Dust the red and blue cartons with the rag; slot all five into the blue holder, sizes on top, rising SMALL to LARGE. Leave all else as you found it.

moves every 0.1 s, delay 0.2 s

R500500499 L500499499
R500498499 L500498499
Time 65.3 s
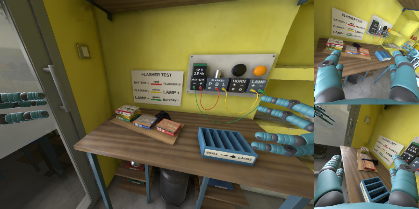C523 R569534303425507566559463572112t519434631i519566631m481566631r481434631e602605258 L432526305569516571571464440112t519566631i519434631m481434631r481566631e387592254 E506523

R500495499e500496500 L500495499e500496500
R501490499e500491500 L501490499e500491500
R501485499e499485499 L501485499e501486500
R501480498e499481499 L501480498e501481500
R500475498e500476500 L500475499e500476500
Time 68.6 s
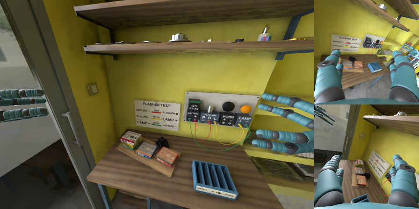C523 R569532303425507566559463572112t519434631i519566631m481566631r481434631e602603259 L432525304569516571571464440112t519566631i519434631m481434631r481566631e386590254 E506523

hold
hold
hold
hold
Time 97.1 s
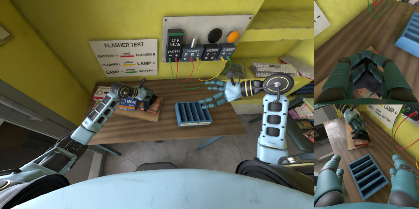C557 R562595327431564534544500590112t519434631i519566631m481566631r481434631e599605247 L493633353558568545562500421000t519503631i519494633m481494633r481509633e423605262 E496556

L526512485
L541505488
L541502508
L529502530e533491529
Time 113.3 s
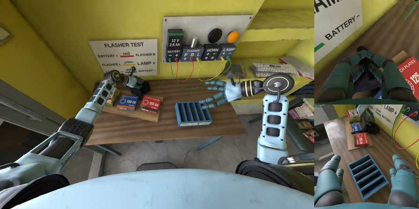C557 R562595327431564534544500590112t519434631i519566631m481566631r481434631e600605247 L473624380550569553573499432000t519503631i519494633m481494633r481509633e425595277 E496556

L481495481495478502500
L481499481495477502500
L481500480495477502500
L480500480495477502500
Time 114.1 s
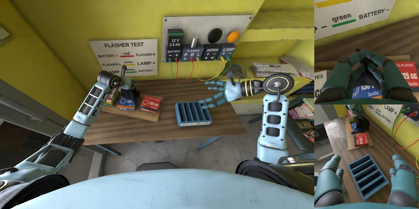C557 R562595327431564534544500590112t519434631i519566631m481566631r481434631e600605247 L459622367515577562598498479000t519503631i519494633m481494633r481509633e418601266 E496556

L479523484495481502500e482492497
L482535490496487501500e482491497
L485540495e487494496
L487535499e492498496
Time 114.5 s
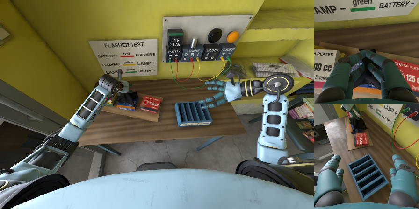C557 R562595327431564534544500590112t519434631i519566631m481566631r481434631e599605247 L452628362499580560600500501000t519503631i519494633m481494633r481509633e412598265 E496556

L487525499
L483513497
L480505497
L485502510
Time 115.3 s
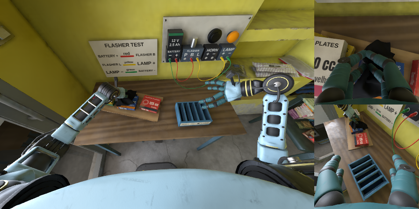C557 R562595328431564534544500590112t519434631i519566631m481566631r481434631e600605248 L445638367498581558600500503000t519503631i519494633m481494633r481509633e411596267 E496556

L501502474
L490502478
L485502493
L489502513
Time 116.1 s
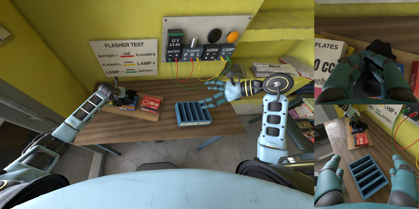C557 R562595328431564534544500590112t519434631i519566631m481566631r481434631e600605247 L445638367498581558600500503000t519503631i519494633m481494633r481509633e410596267 E496556

L520467489502503500500e500500500
L523454488503507499500e498496502
L530454485504511499500e498496502
L541467481505515499500e500499500
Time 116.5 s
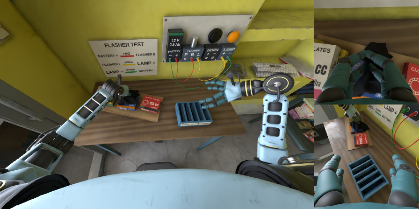C557 R562595327431564534544500590112t519434631i519566631m481566631r481434631e600605247 L452630364500580560600500500000t519503631i519494633m481494633r481509633e411596267 E496556

L550482477506519499500e502504497
L556494475506521498500e505508495
L558499474507521498500
L555500475507520498500
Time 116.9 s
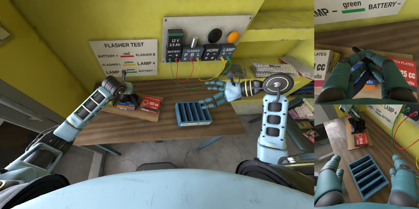C557 R562595327431564534544500590112t519434631i519566631m481566631r481434631e600605247 L468621357513576564598500480000t519503631i519494633m481494633r481509633e411597266 E496556

L548501477506518498500
L532501484504513499500
hold
hold
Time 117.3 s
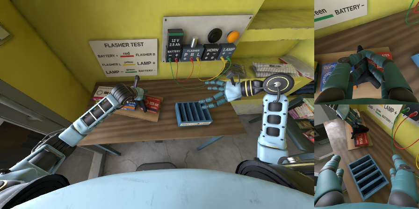C557 R562595327431564534544500590112t519434631i519566631m481566631r481434631e599605247 L484622350527571565592500461000t519503631i519494633m481494633r481509633e413599265 E496556

hold
hold
hold
hold
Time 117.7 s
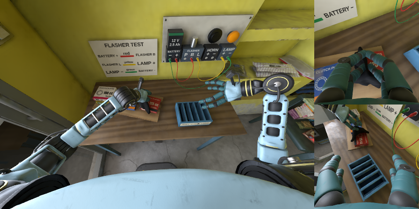C557 R562595327431564534544500590112t519434631i519566631m481566631r481434631e599605247 L487622349530571564591500458000t519503631i519494633m481495633r481509633e413599265 E496556

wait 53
L498514498
L496529497
L494538496
L492536495
L490529494
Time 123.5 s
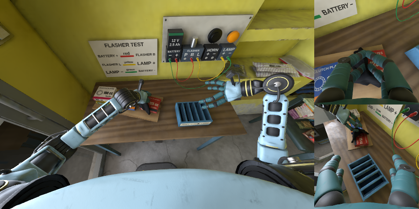C557 R562595327431564534544500590112t519434631i519566631m481566631r481434631e599605247 L486628349530571564591501458000t519503631i519494633m481495633r481509633e413600262 E496556

L488522495
L484512500
L479505504
L479502494
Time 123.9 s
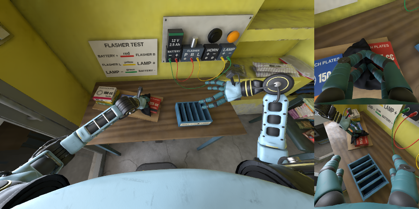C557 R562595327431564534544500590112t519434631i519566631m481566631r481434631e599605247 L482638348530570565591500458000t519503631i519494633m481495633r481509633e411601259 E496556

L484502482
L502502477
L518502482e497493509
L520502501e502488525
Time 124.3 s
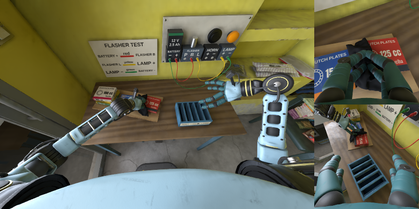C557 R562595327431564534544500590112t519434631i519566631m481566631r481434631e599605247 L477638345530570565591500458000t519503631i519494633m481494633r481509633e406600255 E496556

L512502519e504487529
L495502521
L482502512
L479502495
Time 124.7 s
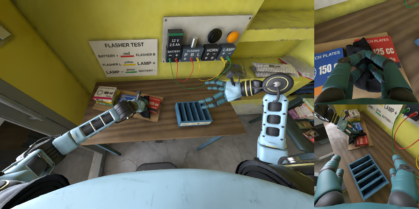C557 R562595328431564534544500590112t519434631i519566631m481566631r481434631e599605247 L482638347530570564591501458000t519503631i519494633m481495633r481509633e406596263 E496556

L485502483
L502502483
L517499490
L518484501499502500500
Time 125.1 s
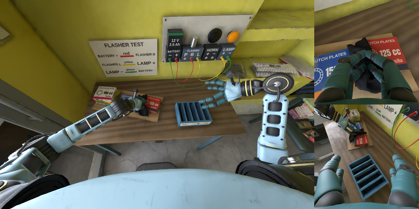C557 R562595327431564534544500590112t519434631i519566631m481566631r481434631e600605247 L477638344530570565591500458000t519503631i519494633m481494633r481509633e403594259 E496556

L511466511500504499500
L501453524501508499500
L495454535502512499500
L492468548502516499500
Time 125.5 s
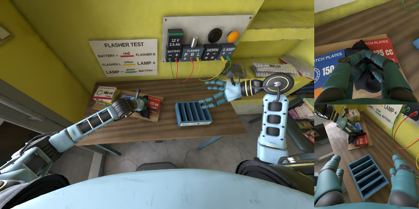C557 R562595327431564534544500590112t519434631i519566631m481566631r481434631e599605247 L482631345532570563589500455000t519503631i519494633m481494633r481509633e404593264 E496556

L491482559502519498500
L490492565502521498500
L489498566503521497500
L489507560503519497500
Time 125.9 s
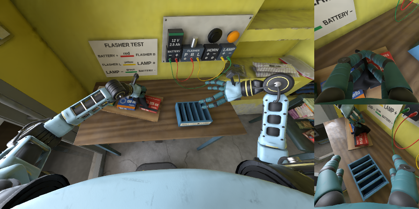C557 R562595327431564534544500590112t519434631i519566631m481566631r481434631e600605247 L480621365546569555577500436000t519503631i519494633m481494633r481509633e406584275 E496556

L491519549503515497500
L495531531503510499500
L498540515502505500500
L499544504
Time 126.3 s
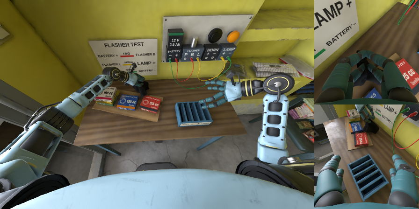C557 R562595327431564534544500590112t519434631i519566631m481566631r481434631e600605246 L477626383559566547563499422000t519503631i519494633m481495633r481509633e420581285 E496556

L499543499
L499530497
hold
L500505498
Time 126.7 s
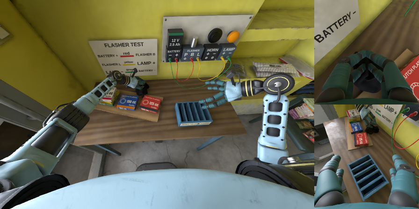C557 R562595327431564534544500590112t519434631i519566631m481566631r481434631e600605247 L477640385560566546561500421000t519503631i519494633m481495633r481509633e428584287 E496556

hold
hold
hold
hold
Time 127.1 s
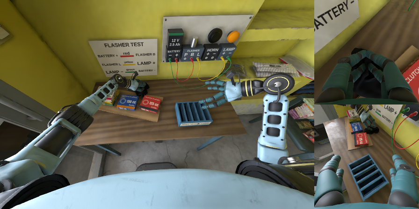C557 R562595327431564534544500590112t519434631i519566631m481566631r481434631e600605247 L477642385559566546562500421000t519503631i519494633m481495633r481509633e429584287 E496556

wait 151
L497482496500497500500
L495464493499494500500
L493450487499489500500e457493487
L491449482498485500500e457491485
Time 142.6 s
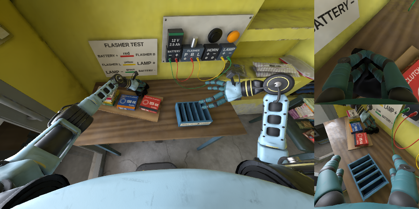C557 R562595327431564534544500590112t519434631i519566631m481566631r481434631e599605246 L476639385558566547563500422000t519503631i519494633m481495633r481509633e424584285 E496556

L490459479498482500500
L489473478498480500500
L489486478497478500500
L488494477497477501500
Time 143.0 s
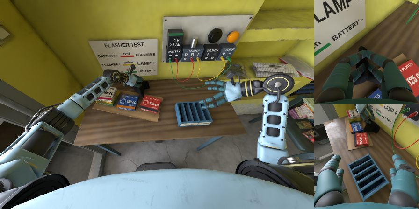C557 R562595327431564534544500590112t519434631i519566631m481566631r481434631e600605247 L473623379548568556576499435000t519503631i519494633m481494633r481509633e410581280 E496556

L488498478497477501500
L488499478498477501500
L488500478498477501500
L487500478497477501500
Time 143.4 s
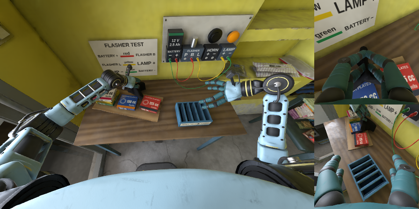C557 R562595327431564534544500590112t519434631i519566631m481566631r481434631e600605247 L469621372531570564591498458000t519503631i519494633m481494633r481509633e405583275 E496556

L487500478497477501500
L488500479497477501500
L488501478497476501500
L487503478497476501500
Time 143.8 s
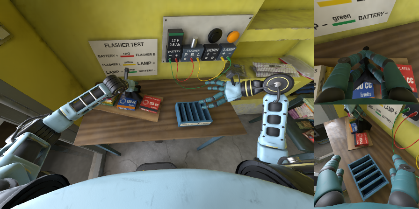C557 R562595327431564534544500590112t519434631i519566631m481566631r481434631e600605247 L464621364510573568599498487000t519503631i519494633m481494633r481509633e404585272 E496556

L485512479497478502500
L482523481498481502500e502506495
L482535486498487501500e496499497
L483540491e491492499
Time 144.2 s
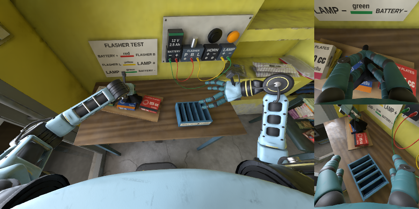C557 R562595327431564534544500590112t519434631i519566631m481566631r481434631e599605247 L459625357492575566599499512000t519503631i519494633m481494633r481509633e405588270 E496556

L483535494499497500500e490490500
L481526496e489491498
L472514504e487490496
L465506513500500500500
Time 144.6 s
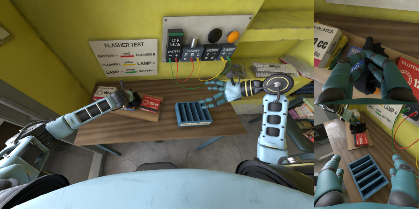C557 R562595327431564534544500590112t519434631i519566631m481566631r481434631e600605247 L453637355488575565598500519000t519503631i519494633m481494633r481509633e402586269 E496556

L469504528
L482504539
L504504532
L522504514
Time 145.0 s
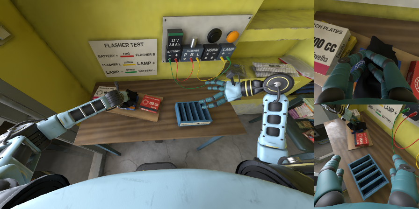C557 R562595328431564534544500590112t519434631i519566631m481566631r481434631e599605248 L443638363488575564598500519000t519503631i519494633m481495633r481509633e400583272 E496556

L524504491
L514504476
L492504479
L474504492
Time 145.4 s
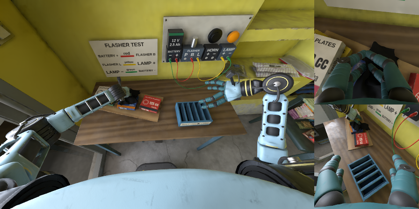C557 R562595328431564534544500590112t519434631i519566631m481566631r481434631e599605247 L449638363487575565598500519000t519503631i519494633m481494633r481509633e404584273 E496556

L474504512
L486504525
L507504518
L524504501
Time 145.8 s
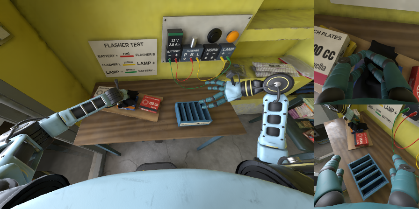C557 R562595328431564534544500590112t519434631i519566631m481566631r481434631e599605248 L443638364488575565598500519000t519503631i519494633m481495633r481509633e401583273 E496556

L531504477
L531504460e498506492
L528504450e492496495
L524504450e491486502
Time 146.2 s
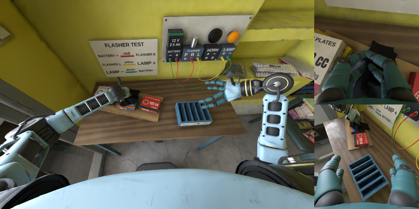C557 R562595327431564534544500590112t519434631i519566631m481566631r481434631e600605247 L451638360487575565598500519000t519503631i519494633m481494633r481509633e403584272 E496556

L516504464e494487505
L508504480e498492504
hold
hold
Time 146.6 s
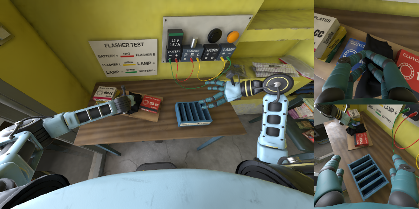C557 R562595328431564534544500590112t519434631i519566631m481566631r481434631e599605247 L457638348487574566598500519000t519503631i519494633m481494633r481509633e401581273 E496556

hold
hold
hold
hold
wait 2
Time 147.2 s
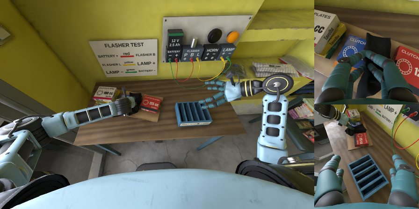C557 R562595328431564534544500590112t519434631i519566631m481566631r481434631e599605247 L458638348487575565598500519000t519503631i519494633m481494633r481509633e401580273 E496556

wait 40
L496484502501505500500
L491465507503509500500
L481449517504508500500
L472449522
L464458525
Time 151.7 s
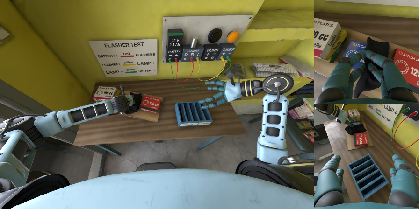C557 R562595327431564534544500590112t519434631i519566631m481566631r481434631e600605247 L455629350492573567599500512000t519503631i519494633m481494633r481509633e396575271 E496556

L462471525
L470495520
L483517513
L500534506
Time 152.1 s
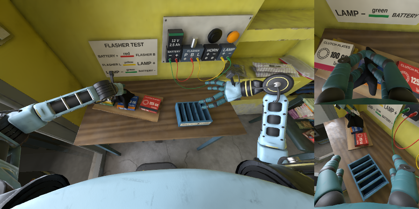C557 R562595327431564534544500590112t519434631i519566631m481566631r481434631e600605247 L443619358493573568599500511000t519503631i519494633m481494633r481509633e391569269 E496556

L513540501
L521539498
L523534497
L522526497
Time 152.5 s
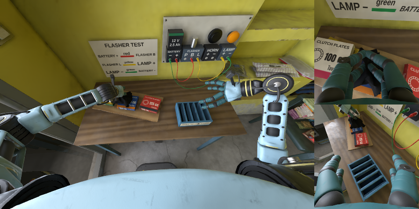C557 R562595327431564534544500590112t519434631i519566631m481566631r481434631e600605247 L446632360493573568599500511000t519503631i519494633m481494633r481509633e395574271 E496556

L518519500
L505511512
L493505520
L485504505
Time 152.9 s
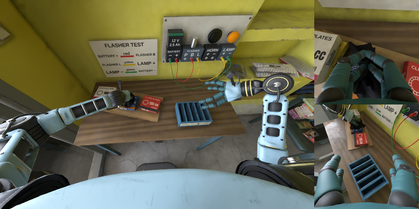C557 R562595327431564534544500590112t519434631i519566631m481566631r481434631e599605247 L451638361493573568599500511000t519503631i519494633m481494633r481509633e400579274 E496556

L484504486
L489504495
L496504513e506498508
L505504505
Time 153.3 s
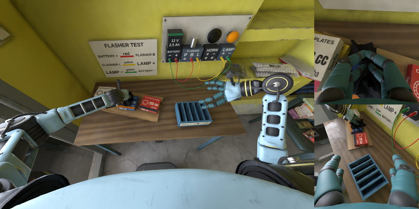C557 R562595328431564534544500590112t519434631i519566631m481566631r481434631e599605247 L447638362493573568599500511000t519503631i519494633m481495633r481509633e398578272 E496556

L511504488
L512504493
L509501511500501500500
L508485520500502500500
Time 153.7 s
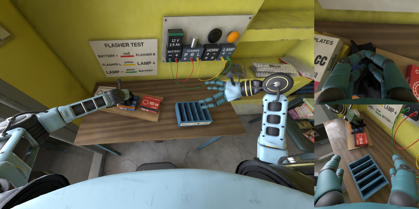C557 R562595328431564534544500590112t519434631i519566631m481566631r481434631e600605247 L450638362493573568599500511000t519503631i519494633m481494633r481509633e400578274 E496556

L508468519500505500500
L515455517502509499500
L522453517503514499500
L528465520504518499500
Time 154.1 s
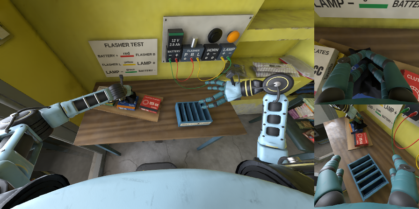C557 R562595327431564534544500590112t519434631i519566631m481566631r481434631e600605246 L453630368496573569600500505000t519503631i519494633m481494633r481509633e402575277 E496556

L532480524504521499500
L534493526505523499500
L534501527505523499500
L532512524505522499500
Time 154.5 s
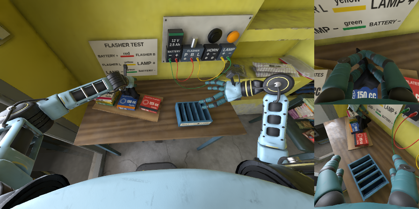C557 R562595327431564534544500590112t519434631i519566631m481566631r481434631e600605247 L464621377513570571598500482000t519503631i519494633m481494633r481509633e405571283 E496556

L528522521504519499500
L519532514503513499500
L510539507502507499500
L503542502
